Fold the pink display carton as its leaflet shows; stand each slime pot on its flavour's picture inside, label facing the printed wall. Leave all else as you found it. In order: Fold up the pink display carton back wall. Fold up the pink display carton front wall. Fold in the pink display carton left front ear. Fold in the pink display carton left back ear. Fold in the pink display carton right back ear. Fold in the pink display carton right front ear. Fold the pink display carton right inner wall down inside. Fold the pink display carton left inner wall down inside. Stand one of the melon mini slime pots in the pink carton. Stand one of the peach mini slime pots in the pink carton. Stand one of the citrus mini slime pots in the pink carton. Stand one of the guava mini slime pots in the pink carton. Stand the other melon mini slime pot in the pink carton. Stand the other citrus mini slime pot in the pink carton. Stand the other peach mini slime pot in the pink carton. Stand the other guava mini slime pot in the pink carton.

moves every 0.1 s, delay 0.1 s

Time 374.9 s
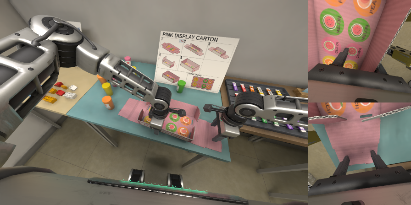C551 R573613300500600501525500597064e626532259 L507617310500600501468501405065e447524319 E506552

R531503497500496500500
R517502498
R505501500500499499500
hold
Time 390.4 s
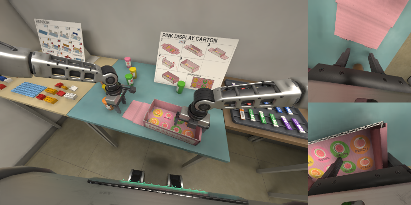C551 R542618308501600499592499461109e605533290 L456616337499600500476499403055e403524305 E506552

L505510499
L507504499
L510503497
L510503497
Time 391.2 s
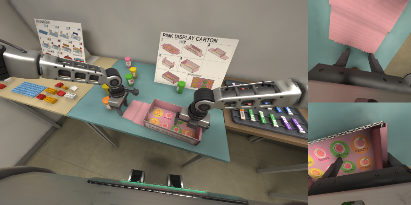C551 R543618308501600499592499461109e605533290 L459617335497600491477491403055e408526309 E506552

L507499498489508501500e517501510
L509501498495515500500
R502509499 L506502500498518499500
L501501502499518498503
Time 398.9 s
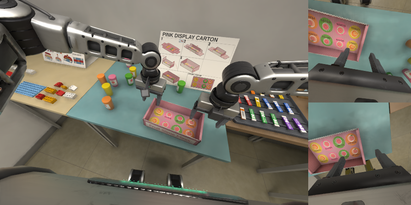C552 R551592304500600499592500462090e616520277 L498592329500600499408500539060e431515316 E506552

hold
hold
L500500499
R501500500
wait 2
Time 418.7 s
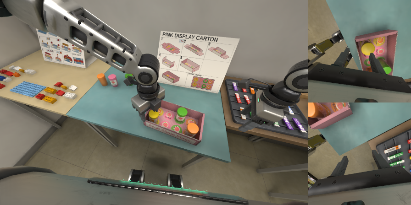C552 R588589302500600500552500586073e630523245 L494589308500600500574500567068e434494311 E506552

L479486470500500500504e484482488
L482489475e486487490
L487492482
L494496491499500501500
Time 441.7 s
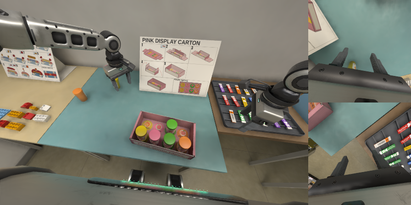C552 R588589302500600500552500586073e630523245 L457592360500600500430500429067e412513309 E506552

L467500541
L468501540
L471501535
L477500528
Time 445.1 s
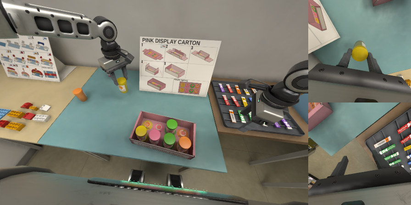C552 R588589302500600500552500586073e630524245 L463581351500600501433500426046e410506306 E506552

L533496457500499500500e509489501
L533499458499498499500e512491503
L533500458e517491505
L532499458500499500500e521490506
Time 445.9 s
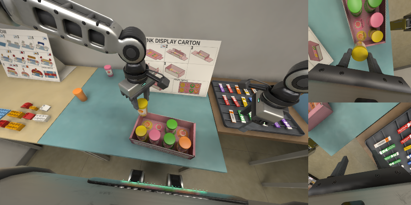C552 R588589302500600500552500586073e630524245 L490578315500600501435500424046e423497309 E506552

L502499496
L500500500
hold
hold
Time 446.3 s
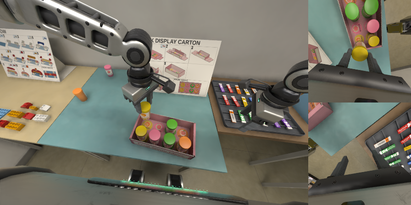C552 R588589302500600500552500586073e630524245 L492578312500600500436500423046e425496309 E506552

hold
L500508500
L500518500
L500529500500501500500
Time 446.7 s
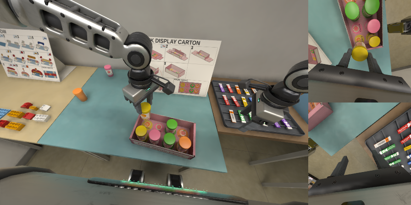C552 R588589302500600500552500586073e630524245 L492582312500600500436500423046e426498311 E506552

L500536500500502500500
L500535500e509517508
L500529500500501499500e508513506
L500520500
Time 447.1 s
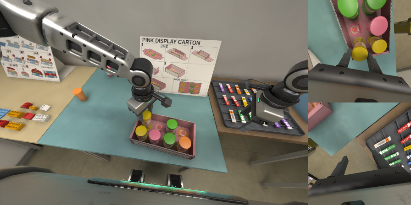C552 R588589302500600500552500586073e630524245 L492597312500600500434500425046e430506314 E506552

L500513500501501500500
L500506500
L500503499500500500510
L500501500500500500507
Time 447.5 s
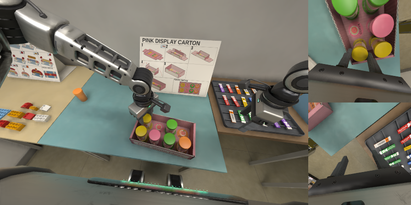C552 R588589302500600500552500586073e630524245 L492601312500600501433500425046e431508315 E506552

hold
hold
L500498500
L500491500
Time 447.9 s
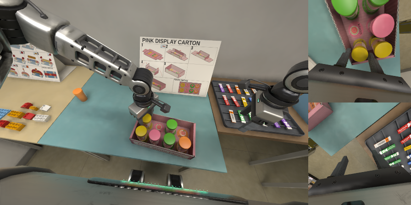C552 R588589302500600500552500586073e630524245 L492601312500600500433500425053e431508315 E506552

L499483500
L495483502499494500500
L490487504500487500500
L484491507500478500500
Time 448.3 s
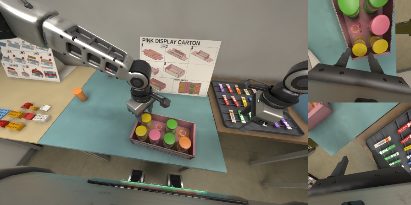C552 R588589302500600500552500586073e630524245 L490594313500600500441500419053e427505313 E506552

L479492510500470500503e481493491
L474495511500467500500e477493489
L473497512500466500500e476497489
L472499512500466500500e473506489
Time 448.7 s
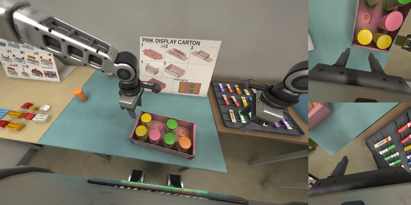C552 R588589302500600500552500586073e630524245 L481592317500600500479500402056e419502310 E506552

L471500513500467500500e471512488
L471501512500467500500e472511487
L472501513500467500503e474513487
L472501513500467501500e477512487
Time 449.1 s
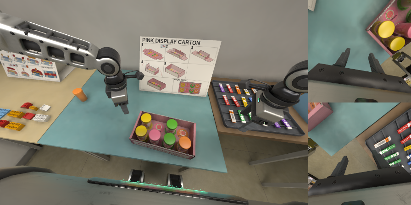C552 R588589302500600500552500586073e630524245 L466592323500600500536500407059e404507303 E506552

L472500512500467501500e479507486
L472500512500467500500e481509486
L472500513500467500500e480512485
L472501512500467500500
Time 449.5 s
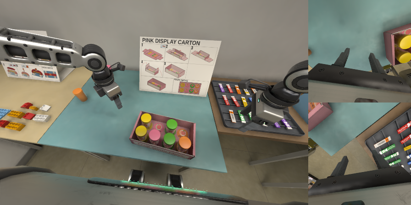C552 R588589302500600500552500586073e630524245 L454592329500600500578500437059e395512296 E506552

L472500513500466500504
L472500513500466500500
L472500513500467500505
L472500512500467501500e492499490
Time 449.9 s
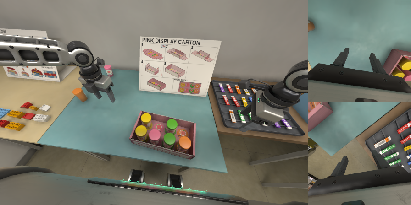C552 R588589302500600500552500586073e630524245 L443592334500600500598500478064e390514291 E506552

L472500512500467501500e493500491
L472500513500467500500e491509490
L472501512500467500500
L472501512500467500503
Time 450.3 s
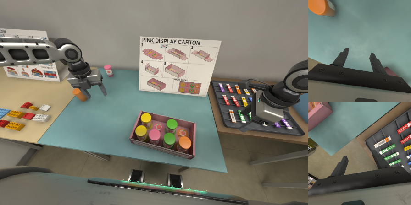C552 R588589302500600500552500586073e630524245 L429592340500600500594500535064e385517286 E506552

L472500513500467500504
L472500513500467501500
L472500513500467501500
L472500512501467500500
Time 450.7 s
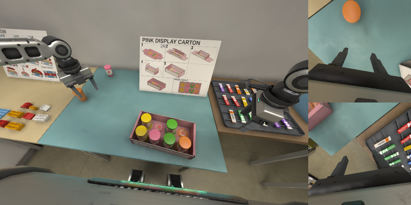C552 R588589302500600500552500586073e630524245 L418592345500600500569500572068e384518284 E506552

L472500512501467500500e499499498
L472500513500467500503e501498501
L472500513500467500500e502501504
L473501512500467501500e502501503
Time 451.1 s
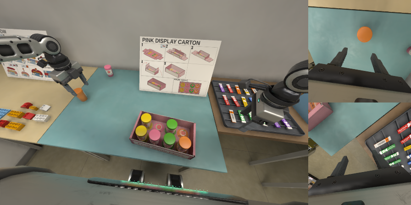C552 R588589302500600500552500586073e630524245 L405592350500600500524500597071e384518284 E506552

L475500511500468501500e503500504
L480500509500475500500
L486500507501483500500
L493500503501492500500
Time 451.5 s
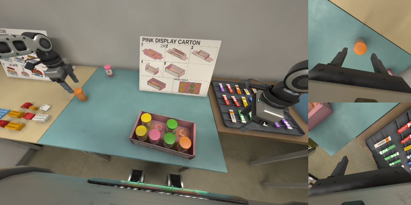C552 R588589302500600500552500586073e630524245 L395592355500600500481500598071e385518286 E506552

L498500501500498500500
hold
hold
hold
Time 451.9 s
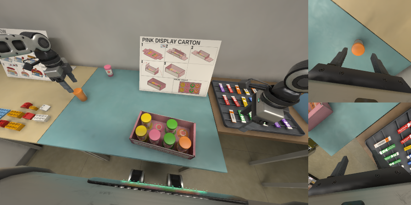C552 R588589302500600500552500586073e630524245 L394592355500600500477500597071e385519286 E506552

hold
L500500499
hold
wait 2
L501506499500500500497
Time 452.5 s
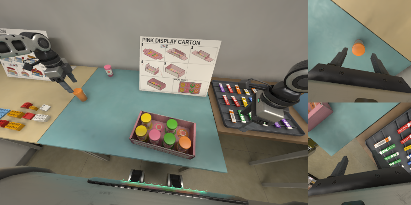C552 R588589302500600500552500586073e630524245 L394592355500600500477500597071e385519286 E506552

L501512499500500500494
L501516499
L502516499
L502514499
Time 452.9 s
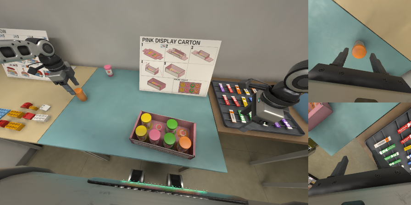C552 R588589302500600500552500586073e630524245 L395599355500600500477500597065e385521287 E506552

L502510499500500500478
L501505500
hold
hold
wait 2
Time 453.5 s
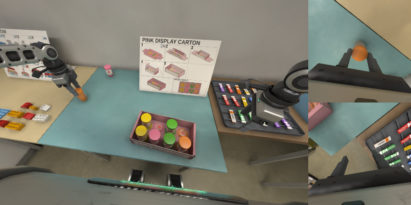C552 R588589302500600500552500586073e630524245 L395601355500600500477500597046e385522287 E506552

L501500500500501500500
L504493499500505500500
L509484496500511500500
L522479492500520500500
L533478487500527500500e497488494
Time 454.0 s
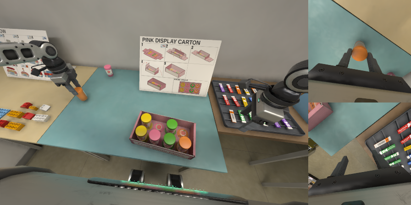C552 R588589302500600500552500586073e630524244 L397597354500600500486500599046e385521286 E506552

L540478485500529500500
L542478483500529500500
L542478483499529500500
L542478484499529500500
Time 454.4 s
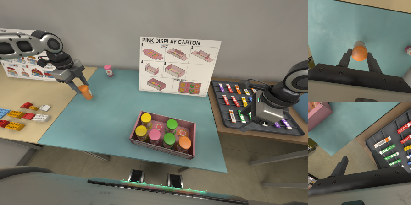C552 R588589302500600500552500586073e630524245 L414588347500600501528500596046e384517284 E506552

L544481483500529499500
L545485483500529499500e508490509
L546490483500529500500e512489514
L547494482499529500500e515491517
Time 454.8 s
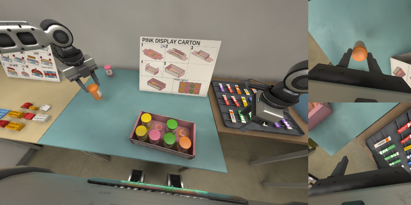C552 R588589302500600500552500586073e630524245 L435579339500600501572500570046e387512288 E506552

L547497482499529500500e517493519
L547499482500529500500e519494520
L547500482500529499500e523493521
L547500482500529499500e527493522
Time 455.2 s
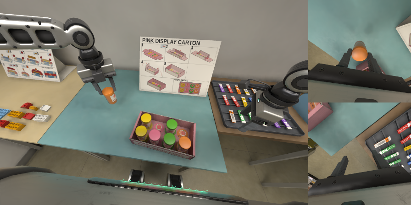C552 R588589302500600500552500586073e630524245 L457578331499600500595500531046e397509297 E506552

L547500482500529500500e530494523
L547500481500529500500e534495523
L547500481499529500500e537496522
L547500482499529500500e538496520
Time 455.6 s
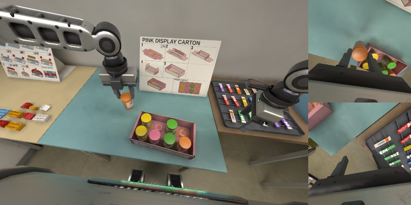C552 R588589302500600500552500586073e630524245 L475578324499600501600501492046e407507305 E506552

L547499483500529499500
L547499482500529499500
L547500481500529500500
L547500482500529500500
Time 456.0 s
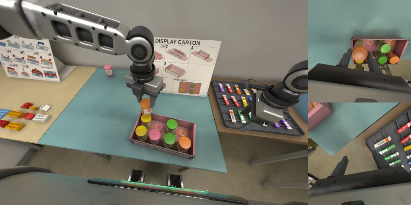C552 R588589302500600500552500586073e630524245 L496578315500600500586500449046e426506313 E506552

L547500482500529499500e547502506
L547500482500529499500e546502503
L546499482500529500500e547504500
L544500483500527500500e545505497
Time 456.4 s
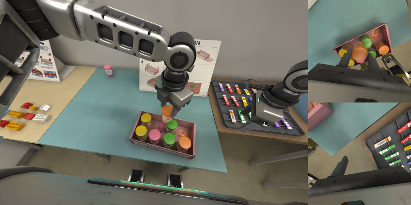C552 R588589302500600500552500586073e630524245 L517578307500600500555500416046e447507316 E506552

L538500486500521499500
L529499489500515499500
L515499494500508500500
L504500498
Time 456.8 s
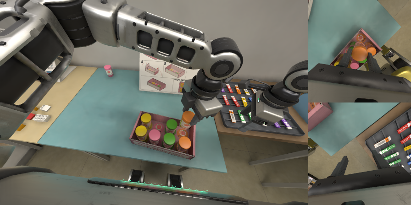C552 R588589302500600500552500586073e630524245 L534578301500600500524500403046e464510315 E506552

hold
hold
hold
hold
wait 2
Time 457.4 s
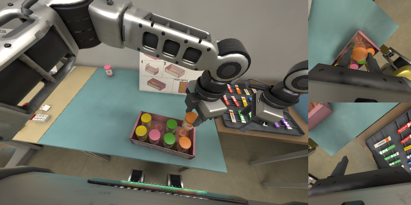C552 R588589302500600500552500586073e630524245 L535579300500600500522500403046e466510314 E506552

L500499501
hold
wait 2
L500509500
L500518500
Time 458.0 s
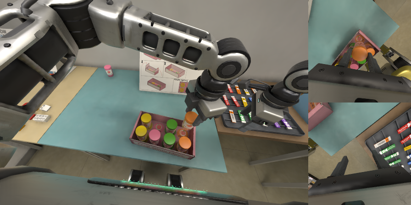C552 R588589302500600500552500586073e630524245 L535578300500600500522500403046e465510314 E506552

L500528500500499500500
L500535500
L500533499e503515501
L500527500500499499500e504511500
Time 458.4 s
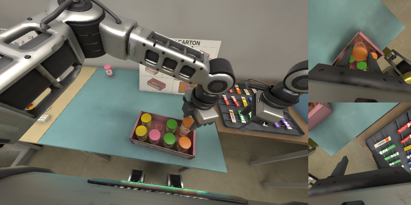C552 R588589302500600500552500586073e630524245 L535590301499600500523500403046e467517315 E506552

L500519500
L500512500
L500507500
L500503500500500500510
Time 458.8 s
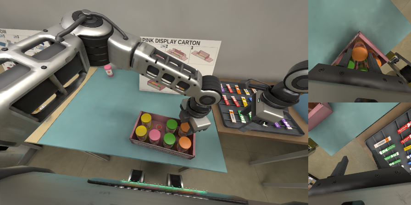C552 R588589302500600500552500586073e630524245 L535600300500600500524500403046e468521315 E506552

L500500500500500500507
L500500500
hold
L500498500
L500491500
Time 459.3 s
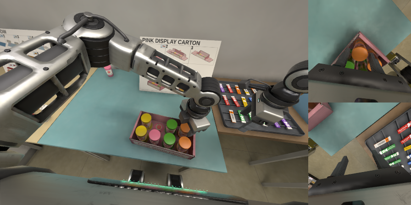C552 R588589302500600500552500586073e630524245 L535600300500600500524500403056e468521315 E506552

L499483499
L494482493
L489485485500500500507
L484485477
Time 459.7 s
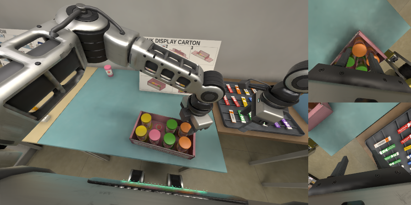C552 R588589302500600500552500586073e630524245 L534594299500600500524500403053e467518315 E506552

L481485472500500501508
L479485470e493484499
L478487470500500500504
L482489475
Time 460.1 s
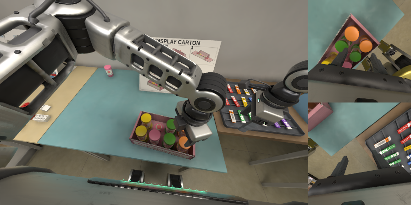C552 R588589302500600500552500586073e630524245 L526588288500600500524500403068e463512315 E506552

L488492482
L494497491
hold
L500500500
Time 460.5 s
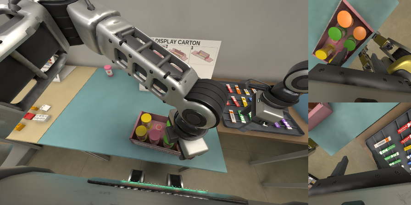C552 R588589302500600500552500586073e630524245 L520584279500600501524500403072e461509315 E506552

hold
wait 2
L501500500
hold
hold
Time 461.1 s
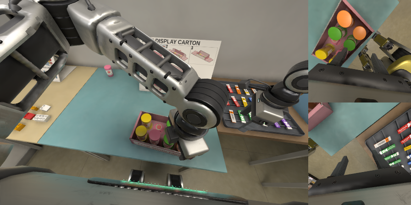C552 R588589302500600500552500586073e630524245 L520584279500600500524500403072e461509315 E506552

hold
B500500497
B500500486
B500500471
R501500499 L501500500 B500500456
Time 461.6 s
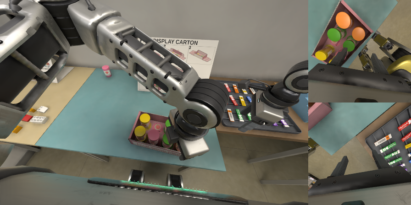C552 R588589302500600500552500586073e630524246 L520584279500600500524500403072e460509315 E506552

B500500445
B500500436
B500500432
B500500431
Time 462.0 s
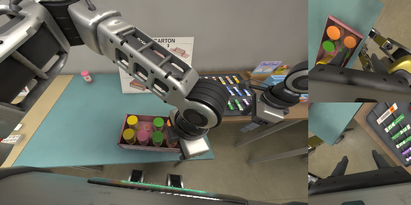C552 R588589302500600500552500586073e630524244 L520584279500600500524500403072e461509315 E506552

R500500499 L500500499 B500500433
B500500439
R500500500 L500500500 B500500449
B500500461
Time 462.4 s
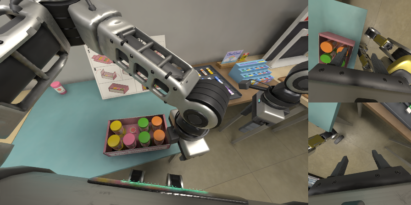C552 R588589302500600500552500586073e630524244 L520584279500600500524500403072e461509315 E506552

B500500475
R499500501
hold
hold
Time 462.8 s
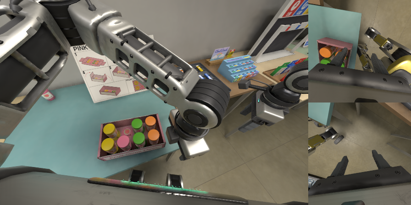C552 R588589302500600500552500586073e630524244 L520584279500600500524500403072e461509315 E506552

hold
L500500500
hold
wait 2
L489501506
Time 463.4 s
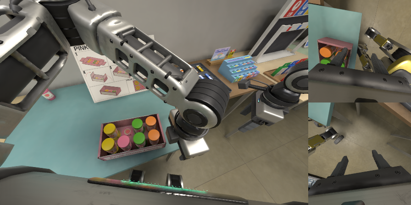C552 R588589302500600500552500586073e630524245 L520584279500600500524500403072e461509315 E506552

L476501513500501501500
L465501519500502502500
L457502523500502503500
L454502525499502503500
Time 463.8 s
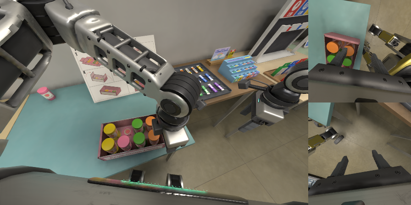C552 R588589302500600500552500586073e630524244 L508585286498600500522501403072e451509317 E506552

L453502525499502503500e447498494
L453502525500502503500e449496489
L453502525500502503500
L452503525500502503500
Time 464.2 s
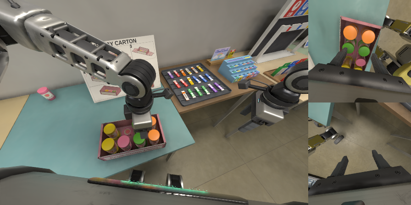C552 R588589302500600500552500586073e630524245 L487586297494600499519501402072e427508314 E506552

L452503524500501503500
L452502523500502503500
L451502523500502503500
L451502522500502503500e463503471
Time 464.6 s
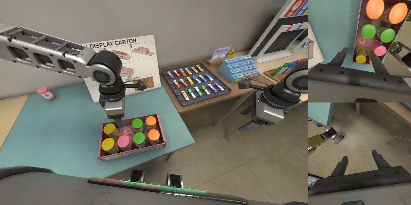C552 R588589302500600500552500586073e630524244 L463587309490600499516501401072e400511301 E506552

L451502521500502503500e469503471
L451502520500502503500e471506470
L450502520500502503500e475508471
L450502520500502503500
